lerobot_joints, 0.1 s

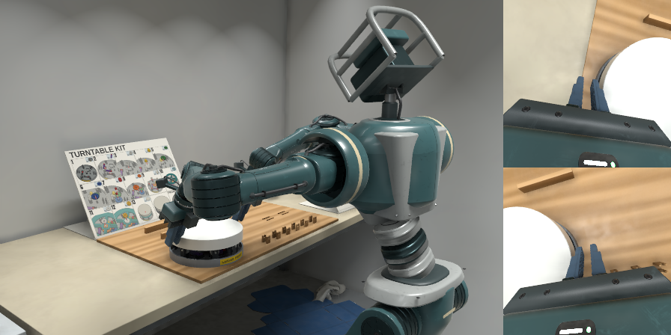R joints 96 -9 -102 88 -111 78 -86, 436 141 87, 44 5 -90, 12 -99 0, 14. L joints 96 94 -104 127 -113 65 -135, 401 401 88, 44 5 -90, 11 -99 0, 14. Torso joints 385. Base. Camera -618 1082 531, 71 -67 -20, -69 -73 1
{"right_j1.pos": 95.7, "right_j2.pos": -8.6, "right_j3.pos": -101.9, "right_j4.pos": 88.2, "right_j5.pos": -110.7, "right_j6.pos": 78.4, "right_j7.pos": -85.8, "right_grip.pos": 12, "left_j1.pos": 96.2, "left_j2.pos": 93.7, "left_j3.pos": -103.5, "left_j4.pos": 127.2, "left_j5.pos": -113.4, "left_j6.pos": 65.1, "left_j7.pos": -134.7, "left_grip.pos": 13, "t1.pos": 384.7, "forward.pos": 0.0, "left.pos": 0.0, "turn_left.pos": 0.0}

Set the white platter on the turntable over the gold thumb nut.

{"right_j1.pos": 99.0, "right_j2.pos": -6.5, "right_j3.pos": -98.8, "right_j4.pos": 90.7, "right_j5.pos": -107.7, "right_j6.pos": 80.8, "right_j7.pos": -86.8, "right_grip.pos": 12, "left_j1.pos": 98.8, "left_j2.pos": 95.7, "left_j3.pos": -98.9, "left_j4.pos": 127.3, "left_j5.pos": -108.1, "left_j6.pos": 70.0, "left_j7.pos": -138.9, "left_grip.pos": 13, "t1.pos": 384.9, "forward.pos": 0.0, "left.pos": 0.0, "turn_left.pos": 0.0}
